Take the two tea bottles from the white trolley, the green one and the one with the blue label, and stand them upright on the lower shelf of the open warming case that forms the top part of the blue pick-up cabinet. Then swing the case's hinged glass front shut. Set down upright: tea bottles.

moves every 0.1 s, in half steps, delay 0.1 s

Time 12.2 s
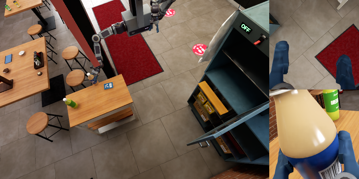C563 R352787433455518412411500546066e368740530 L518728520493594466419515557072e566680576

R628416527496448500500
R630416528496448500500e487500575
R629418530496448500500e492496560
R627420529497450501500
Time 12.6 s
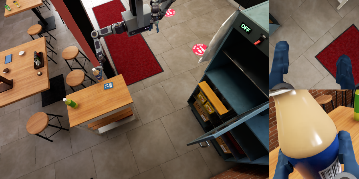C563 R368777437476517404403500524066e365742544 L518728520493594466419515557072e566680575

R619426527497452501500
R606434526497456501500
R584448521497466501500
R561462515498476499500
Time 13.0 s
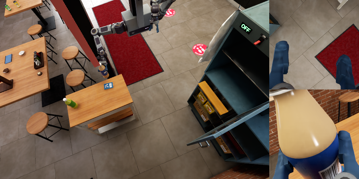C563 R390764442504516401400500496066e364741552 L518728520493594466419515557072e566680575

R535478509500486500500
hold
hold
hold
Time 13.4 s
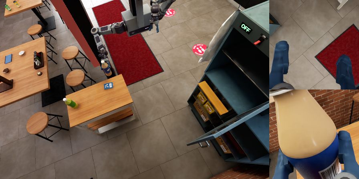C563 R397760444515516402401500485066e364741553 L518728520493594466419515557072e566680575

L500500500
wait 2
B502498504
B505495510
R499496497 B509491517
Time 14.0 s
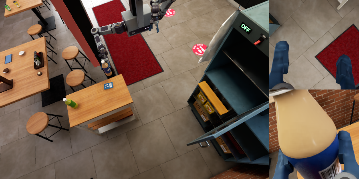C563 R398760444515516402401500484066e364741553 L518728520493594466419515557072e566680576

B514487525
B518483532
B522480539
B525477546
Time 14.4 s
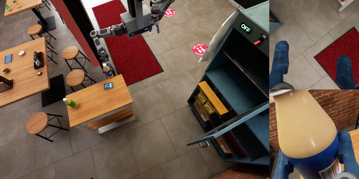C563 R403760435521516403402500479066e363741538 L519728517495594466416515553072e564680575

B528474552
B532471558
B535469563
B538466568
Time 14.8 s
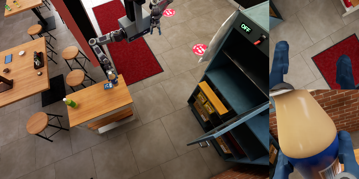C563 R421760408536516408407500464066e365741507 L523729508500594465409515538072e558680573

B540464573
B543462577
B545461580
B547460582
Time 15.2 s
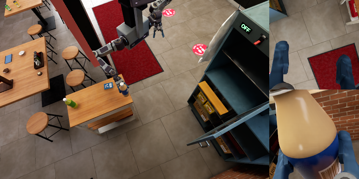C563 R446760383552516416415500448066e375741464 L528728499507594466403515521072e550680569

B548459585
B549458587
B549458588
B549458587
